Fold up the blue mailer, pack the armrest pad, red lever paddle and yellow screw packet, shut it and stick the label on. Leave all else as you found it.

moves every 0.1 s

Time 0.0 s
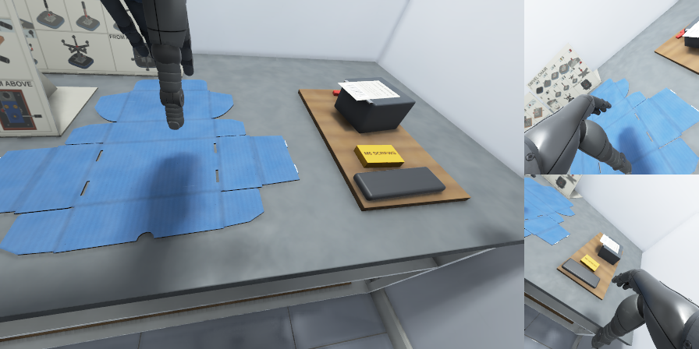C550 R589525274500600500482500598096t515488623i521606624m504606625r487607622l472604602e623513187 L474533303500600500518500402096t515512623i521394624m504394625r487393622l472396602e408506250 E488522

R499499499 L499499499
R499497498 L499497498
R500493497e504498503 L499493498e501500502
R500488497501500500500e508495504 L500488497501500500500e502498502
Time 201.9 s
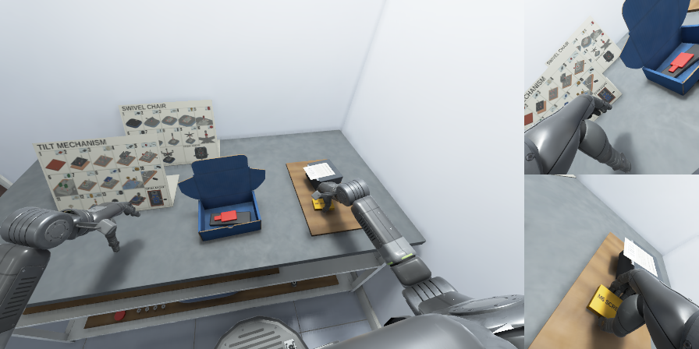C546 R557665366500600500489500599045t516515625i521575625m504575625r487574622l472590609e587625269 L395636320500600500498500400096t515510624i521398625m504396625r488395622l473400605e381614223 E486545

R500473501
R500461500
R496453499501502499500
R488449497503504497500
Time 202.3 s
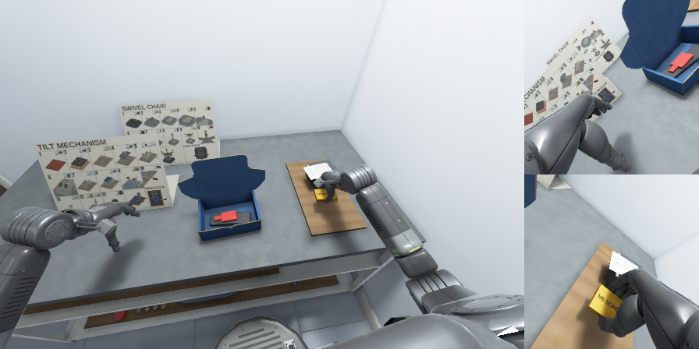C546 R555649366501600502491498600045t516515625i521575625m504575625r487574622l472590609e589622272 L395636320500600500498500400096t515510624i521398625m504396625r488395622l473400605e381614223 E486545

R476454493505506494500
R462461489506507493500
R450472485506509494500
R444484483505509496500t498515497
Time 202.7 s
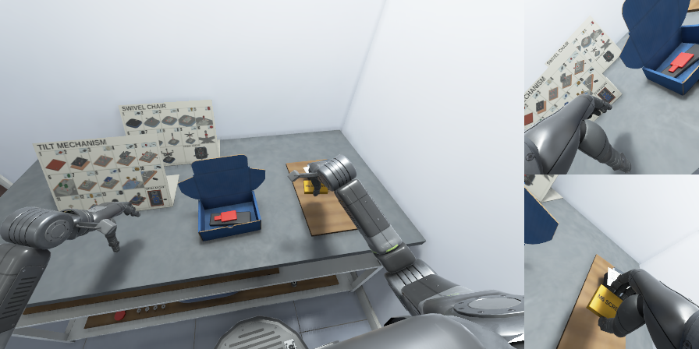C546 R539634362510599510502490599045t516515625i521575625m504575625r487574622l472590609e581624278 L395636320500600500498500400096t515510624i521398625m504396625r488395622l473400605e381614223 E486545

R441494483503508498500
R440501484502507499500
R440506486501507501500
R441508488499506502500
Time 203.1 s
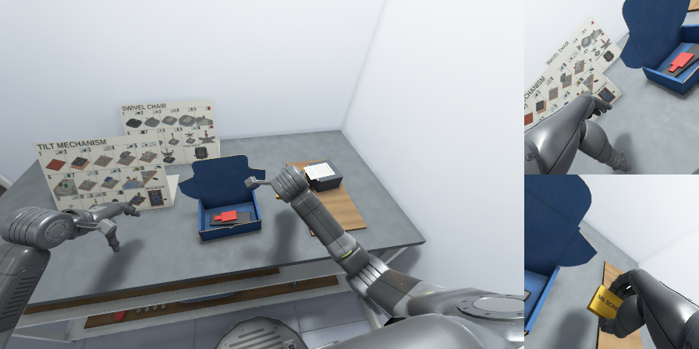C546 R514635355512599511513487598045t514515624i521575625m504575625r487574622l472590609e561629282 L395636320500600500498500400096t515510624i521398625m504396625r488395622l473400605e382614223 E486545

R441510489498506503500
R442512491498506503500
R442513494498505504500
R441513496497505505500e459491507
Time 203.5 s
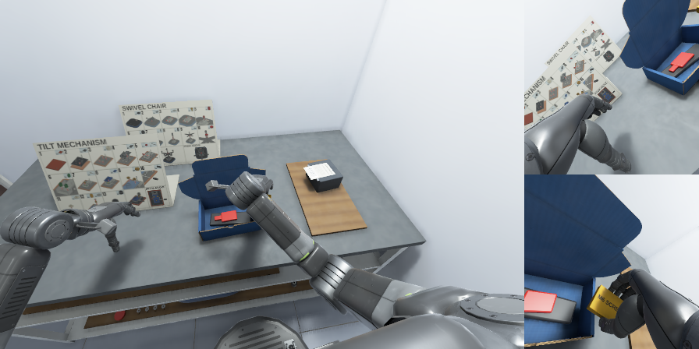C546 R488641352508599507522492597045t514515624i521575625m504575625r487574622l472590609e540629282 L395636320500600500498500400096t515510624i521398625m504396625r488395622l473400605e382614223 E486545

R443514497496505506500e468484518
R447513500496505505500e474479523
R456511501496504505500e478479522
R469507502497503504500e484483517
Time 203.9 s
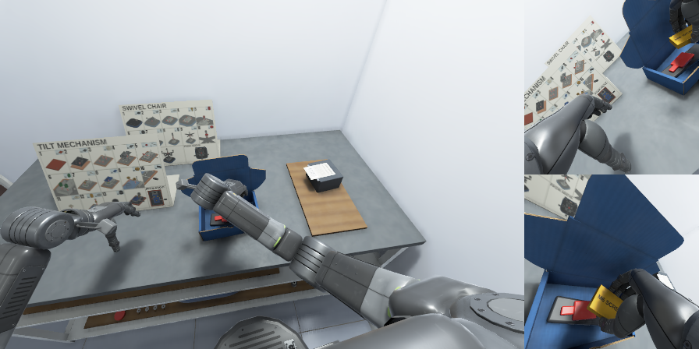C546 R467646351502600501529499596045t514515624i521575625m504575625r487574622l472590609e527621290 L396636320500600500498500400096t515510624i521398625m504396625r488395622l473400605e382614223 E486545

R484504501e492490510
R494500500
R500499499500500501500t500516498i500493499
R501498499
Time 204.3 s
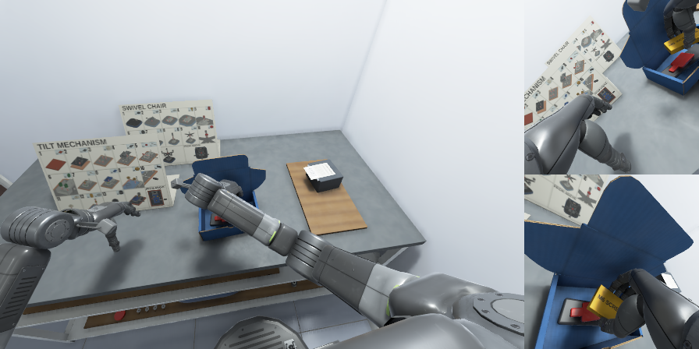C546 R464647352500600500530500595045t514515624i521575625m504575625r487574622l472590609e525619293 L396636320500600500498500400096t515510624i521398625m504396625r488395622l473400605e382614224 E486545

hold
hold
hold
R502498499
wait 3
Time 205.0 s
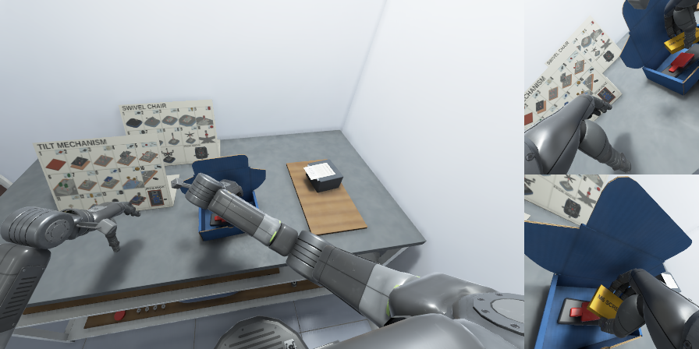C546 R464647352500600500530500595045t514515624i521575625m504575625r487574622l472590609e525619293 L396636320500600500498500400096t515510624i521398625m504396625r488395622l473400605e382614223 E486545

R501506500e503499503
R500513500e507497507
R501521500e509496508
R501527500e509496508
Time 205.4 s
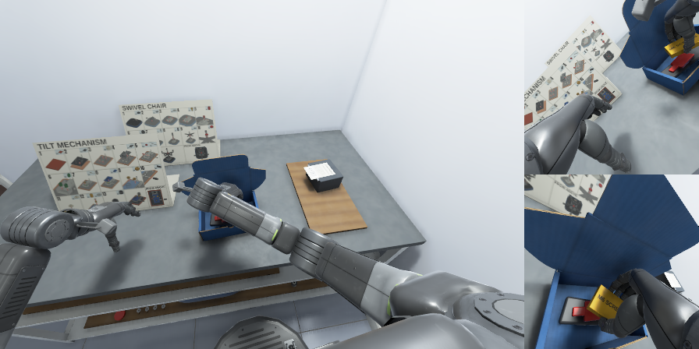C546 R464652352500600500530500596045t514515624i521575625m504575625r487574622l472590609e528618295 L396636320500600500498500400096t515510624i521398625m504396625r488395622l473400605e382614223 E486545

R501526499e508497507
R501520500e504499503
R501512499
R501507499t501516498
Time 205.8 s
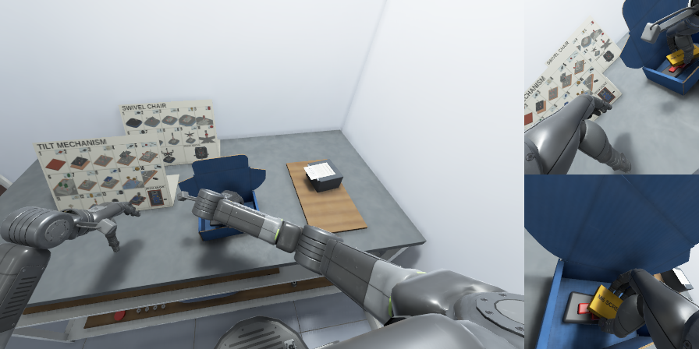C546 R464662352500600500530500595045t514515624i521575625m504575625r487574622l472590609e530617296 L396636320500600500498500400096t515510624i521398625m504396625r488395622l473400605e382614223 E486545

hold
hold
hold
R501499499t500508499i500496499m500498500r500499500 L505495507499498500500t500492501i500504500m500506500r500505500l499506503
